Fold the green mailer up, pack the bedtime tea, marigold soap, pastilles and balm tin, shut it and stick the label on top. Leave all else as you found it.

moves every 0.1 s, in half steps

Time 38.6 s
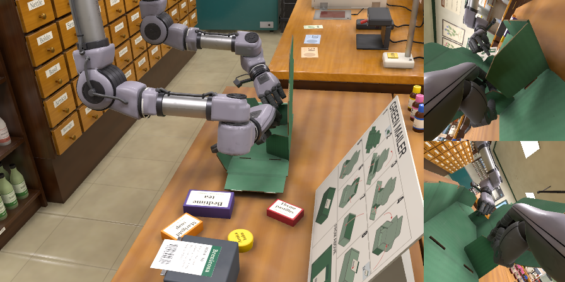C530 R527642510549575544511445583000t521544580i520548625m505544575r489540566l473538560e431595487 L540656560545582464512534593000t509465607i521454607m505453562r488457555l472460551e448596610

R431452449490490524500i500499500
R423468452491488519500
R417480456493488515500
R429490467495490511500
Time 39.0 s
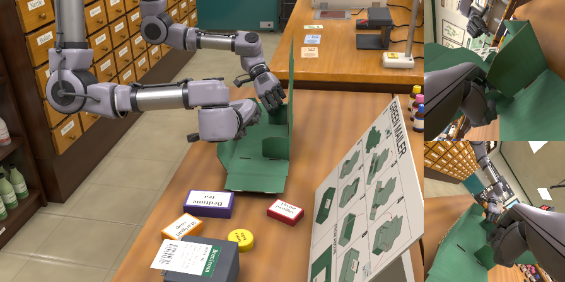C530 R512636501536583542511452587000t521544580i520546624m505544575r489540566l473538560e418591475 L540656560545582464512534593000t509465607i521454607m505453562r488457555l472460551e448596610

R451494476497492507500
R476496488
hold
hold
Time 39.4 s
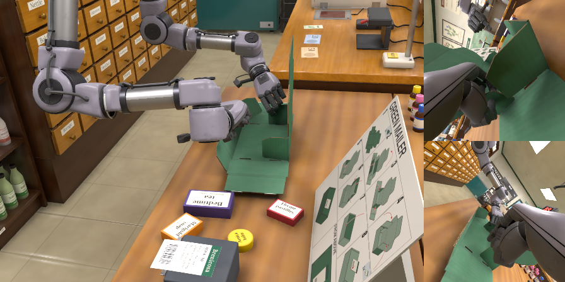C530 R506635497532585542509453588000t521544580i520546624m505544575r489540566l473538560e413589470 L540656560545582464512534593000t509465607i521454607m505453562r488457555l472460551e448596610

hold
R469498495498500501500
R440494492496498501500
R421498493494498502500
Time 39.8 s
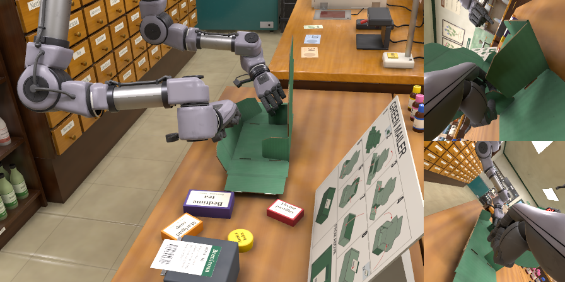C530 R497634496532586540509455589000t521544580i520546624m505544575r489540566l473538560e407586467 L540656559545582464512534593000t509465607i521454607m505453562r488457555l472460551e448596610

R423510499494500502500
R437536508
R460560516
R491570519500498500500
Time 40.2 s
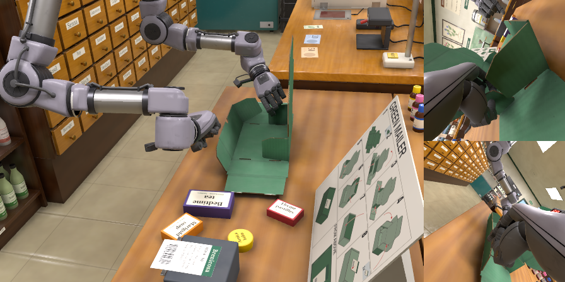C530 R486644499531587538509457590000t521544580i520546624m505544575r489540566l473538560e397583468 L540656560545582464512534593000t509465607i521453607m505453562r488457555l472460551e448596610

R511566512
R519544506
R518522502
R527500493500500503500
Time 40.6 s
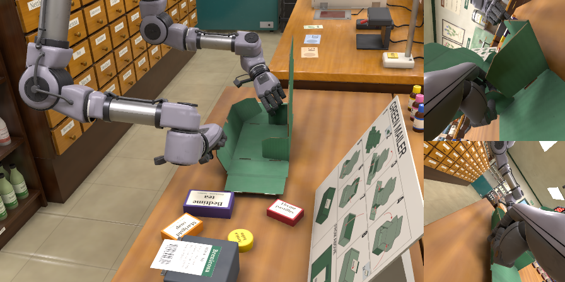C530 R491652500531587539509457590000t521544580i520546624m505544575r489540566l473538560e404588476 L540656560545582464512534593000t509465607i521453607m505453562r488457555l472460551e448596609

R541484485500500507500
R551478485501502512500
R557480494502502513500
R558482505503500515500
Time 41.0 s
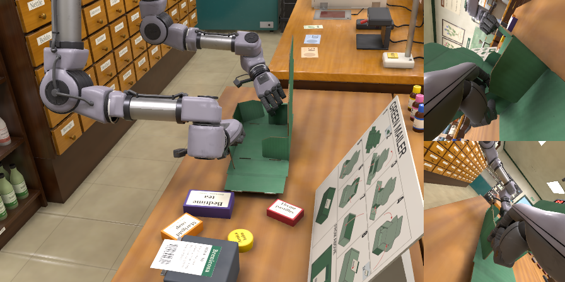C530 R502648498524589540513456589000t521544580i520546624m505544575r489540566l473538560e415591475 L540656560545582464512534593000t509465607i521454607m505453562r488457555l472460551e448596610

R558486515503500518500
R554490530503502518500i500502501
R543494543503502518500
R524498554502500513500
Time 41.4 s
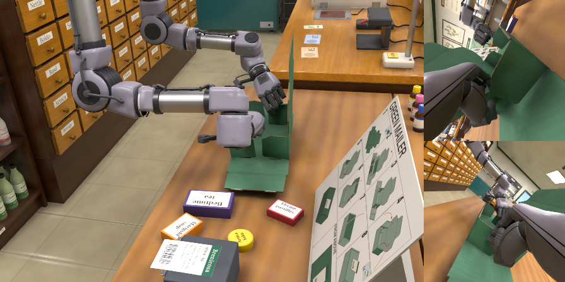C530 R513646506512590542519456588000t521544580i520546624m505544575r489540566l473538560e429594483 L540656560545582464511534593000t509465607i521454607m505453562r488457555l472460551e448596610

R510500559500500507500i500503501
R493506559
R479510557
R471514548i500501501
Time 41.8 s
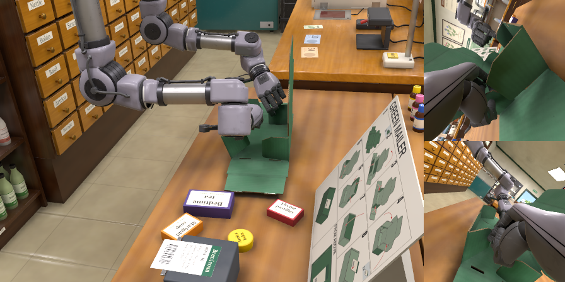C530 R511647517510590542520457588000t521544580i520547624m505544575r489540566l473538560e429596496 L540656560545582464512534593000t509465607i521454607m505453562r488457555l472460551e448596610

R472514537i500502501
R481508518
R494502505
R509490489
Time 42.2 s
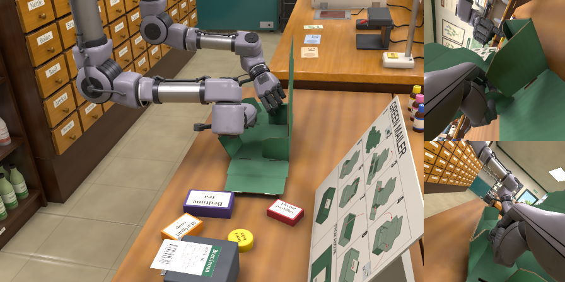C530 R508648522510590542520457588000t521544580i520548625m505544575r489540566l473538560e426596501 L540656560545582464512534593000t509465607i521454607m505453562r488457555l472460551e448596609

R518478480502500499500
R508460477499498491500
R487448482496498484500i500499500
R452456495496500481500
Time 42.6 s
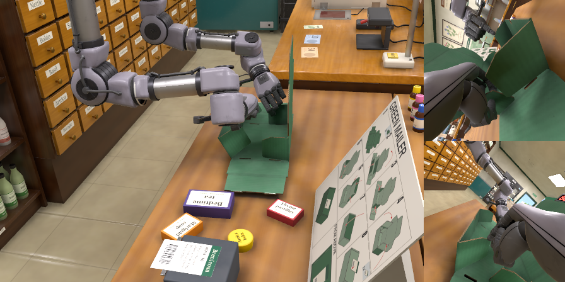C530 R509639518518590540516457589000t521544580i520548625m505544575r489540566l473538560e424596497 L540656560545582464512534593000t509465607i521454607m505453562r488457555l472460551e448596610

R427476505498500484500
R427490511499500488500
R444498508499500491500
R469502505
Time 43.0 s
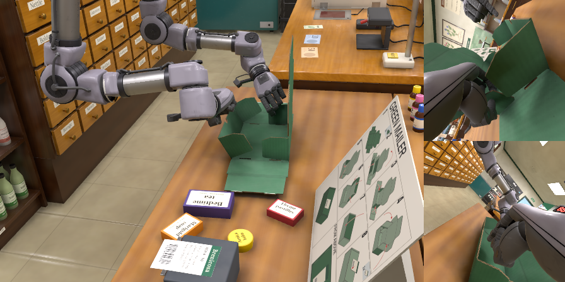C530 R495637520526588539512457589000t521544580i520547624m505544575r489540566l473538560e407593497 L540656560545582464512534593000t509465607i521454607m505453562r488457555l472460551e448596610

hold
hold
hold
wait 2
R496500498
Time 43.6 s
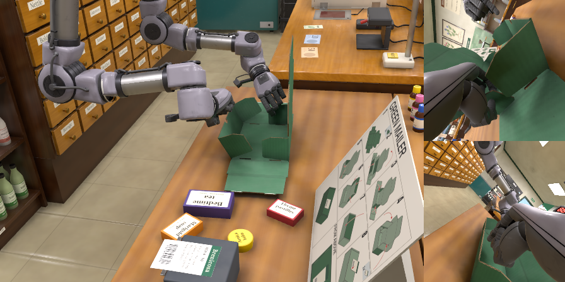C530 R495637520525588539512457589000t521544580i520547624m505544575r489540566l473538560e406593497 L540656560545582464512534593000t509465607i521454607m505453562r488457555l472460551e448596610

R494502499
hold
hold
hold
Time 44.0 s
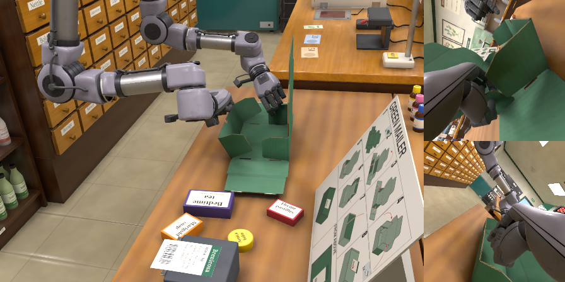C530 R495637520525588539512457589000t521544580i520547624m505544575r489540566l473538560e406593497 L540656560545582464512534593000t509465607i521454607m505453562r488457555l472460551e448596610

R489522498503500500500
R483546497504500499500
R486552495504500499500
R494546495504500499500
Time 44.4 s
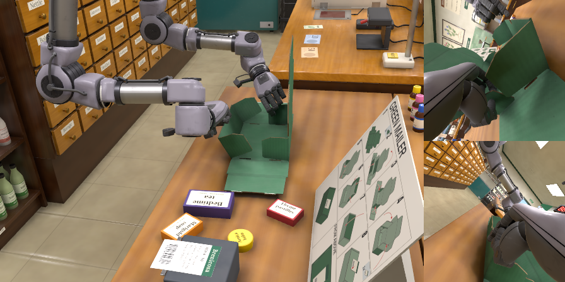C530 R493646519526587542512454588000t521544580i520547624m505544575r489540566l473538560e405593495 L540656560545582464512534593000t509465607i521454607m505453562r488457555l472460551e448596609

R508528494
R521512495
R527502493
R525500494 L494516499498502501500
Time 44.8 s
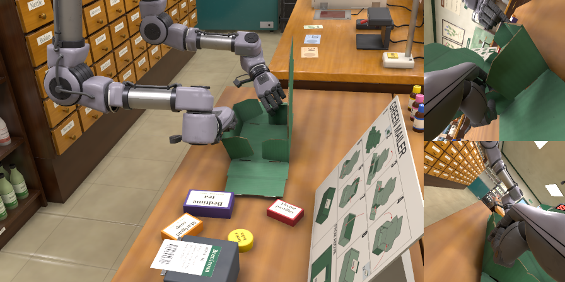C530 R497649518526587543512453588000t521544580i520546624m505544575r489540566l473538560e410594494 L540656559545582464512534593000t509465607i521454607m505453562r488457555l472460551e448596609

R526500496 L493516497496502491500
R525500497 L492518499493502480500
R522500496 L490518497491502474500
R516502496 L491518494493502473500
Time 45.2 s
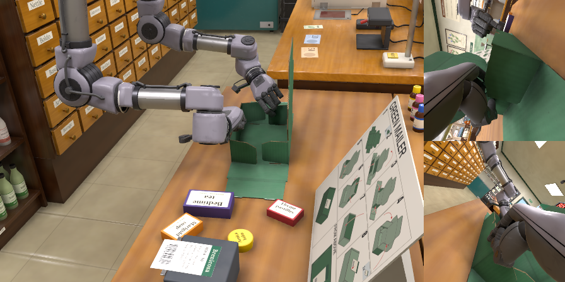C530 R503648518526587543512453588000t521544580i520546624m505544575r489540566l473538560e416595494 L540656559558572462518535592000t509465607i521453607m505454562r488457555l472460551e446596611

R508502497 L490518493493502473500
L490518490492502471500
L490520490492502471500
R496502498 L490520490493502473500
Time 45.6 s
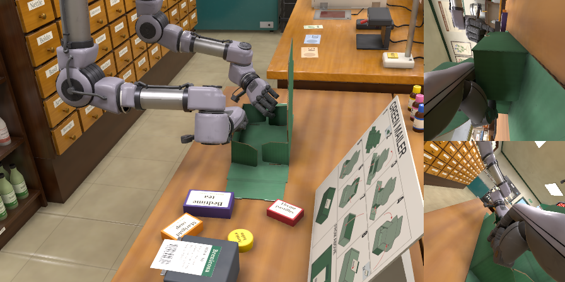C530 R504648517526587543512453588000t521544580i520546624m505544575r489540566l473538560e417595494 L540656558572556459525535590000t510465607i521453607m505454562r488457555l472460551e444596613

R486502498 L491518494496502484500
R471500494
R463496470
R462494441
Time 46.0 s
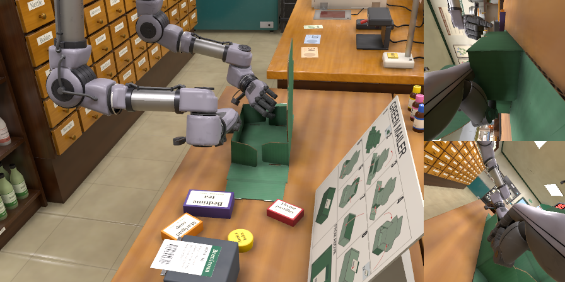C530 R498648513526587542512453588000t521544580i520546624m505544575r489540566l473538560e412594491 L540656558574552458527534590000t511465607i521452607m505454562r488457555l472460551e444595614

R470494411500500503500i500501500
R486496394496504505500
R518504391489508513500
R545512398484512519500
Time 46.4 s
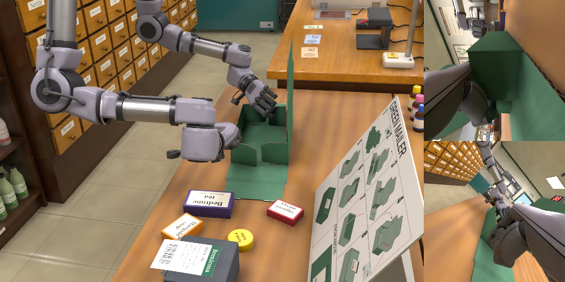C530 R499648491522590537519459589000t521544580i520545624m505544575r489540566l473538560e412589471 L540656558574552458527534590000t511465607i521452607m505454562r488457555l472460551e444595614

R563516406480516524500
R565518412479516525500i500502501
R553512433482512520500
R537508452488510514500
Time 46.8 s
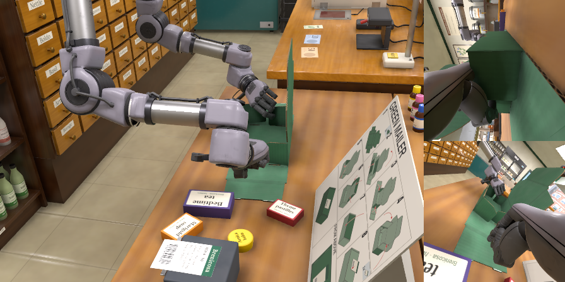C530 R512651474510597523533475591000t521544580i520547624m505544575r489540566l473538560e428589467 L540656558574552458527534590000t511465607i521452607m505454562r488457555l472460551e444595614

R515506477493506507500
R503502493
hold
hold
Rt500500502i500503501
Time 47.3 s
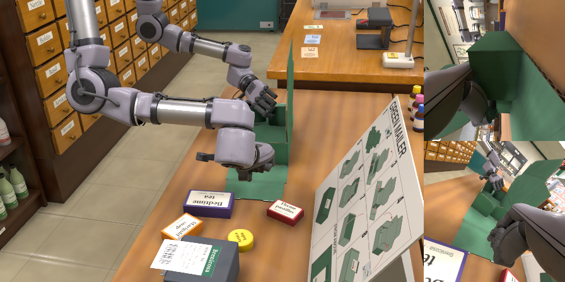C530 R513652472508597521535477591000t521544580i520547625m505544575r489540566l473538560e432589467 L540656558574552458527534590000t511465607i521452607m505454562r488457555l472460551e444595614

Rt499498518i501517504
Rt497481538i503533505
R496502498t495458541i504549500
Rt496448525
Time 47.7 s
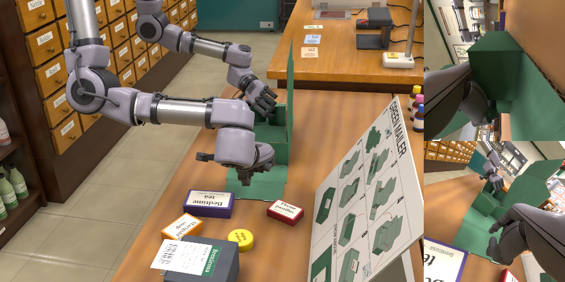C530 R513652472508597521535477591017t518528617i523577630m505544575r489540566l473538560e432589467 L540656558574552458527534590000t511465607i521452607m505454562r488457555l472460551e444595614

Rt497460507
Rt499481498i501514496
Rt499493498
Rt500497499
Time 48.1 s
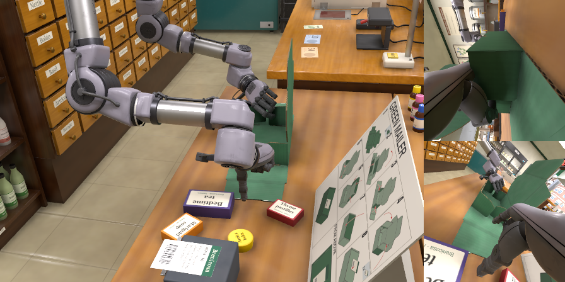C530 R513652472508597521535477591067t515490623i525599626m505544575r489540566l473538560e432589467 L540656558574552458527534590000t511465607i521452607m505454562r488457555l472460551e444595614

hold
hold
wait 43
R496504498t500502501i500502500
R496506498t500505502i500501500
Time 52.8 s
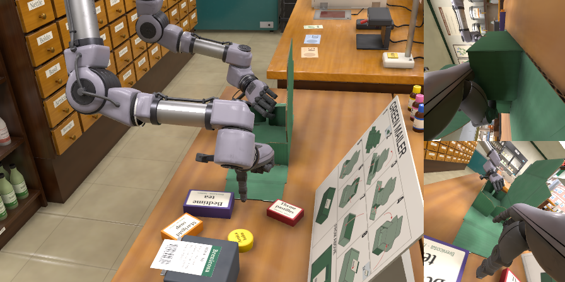C530 R513653472508597521535477591069t515488623i526602626m505544575r489540566l473538560e432589467 L540656558574552458527534590000t511465607i521452607m505454562r488457555l472460551e444595614

R496508498t500507502i500499500
R496508498t500513503i500493502m500500498r500501498l500500499
R496510498t500503500i500498500m500500499r500500499l500500501
R496510498t500502499i500497499l500500501
